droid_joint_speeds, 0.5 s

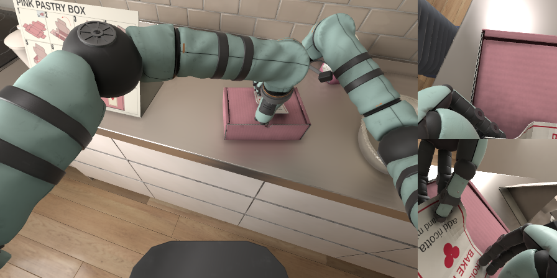R joints 60 40 -26 72 117 -104 -27, 577 -179 90, 11 0 -99, 4 100 0, 31, tips 12 18 104, 17 62 105, 3 61 105. L joints 107 8 -88 68 119 -80 -110, 493 -167 95, 62 -43 -66, 56 -35 75, 0, tips 13 -32 104, 19 -38 104, 3 -42 105. Torso joints 263. Base. Head 0 49. Camera 122 -1 489, 57 0 -82, 0 -100 0

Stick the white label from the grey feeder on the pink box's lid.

[0.00, 0.00, 0.00, 0.00, 0.00, 0.00, 0.00, 0.61, 0.000, 0.000, 0.000, 0.000, 0.000, 0.000, 0.000, 0.000, 0.000, 0.01, -0.02, 0.02, -0.06, 0.03, -0.03, -0.03, 1.00, -0.010, 0.018, 0.005, 0.002, -0.015, 0.006, 0.000, -0.006, 0.002, 0.000, 0.000, 0.000, 0.000, 0.00, 0.00]
